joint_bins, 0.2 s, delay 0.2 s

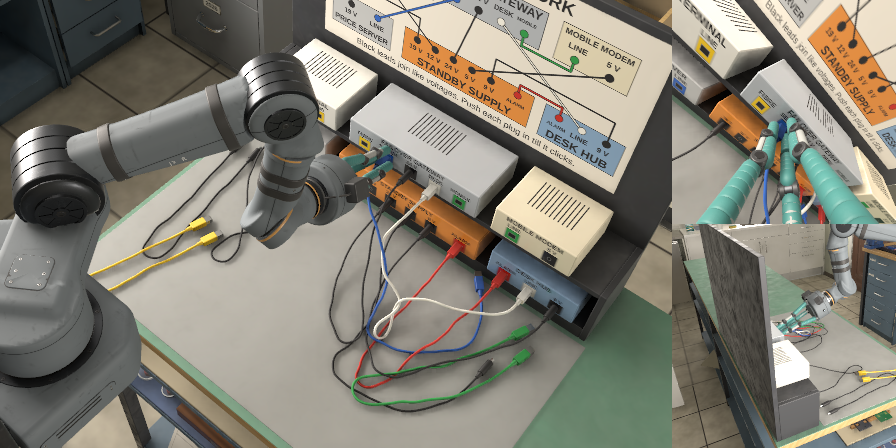R joints -34 69 68 123 119 93 -125, 680 -64 162, 93 1 -37, 37 0 93, 16. Torso joints 907. Base. Camera -140 -593 1257, 48 36 -80, 64 -77 4

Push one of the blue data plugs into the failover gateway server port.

127 132 128 131 124 131 124 1 128 128 128 128
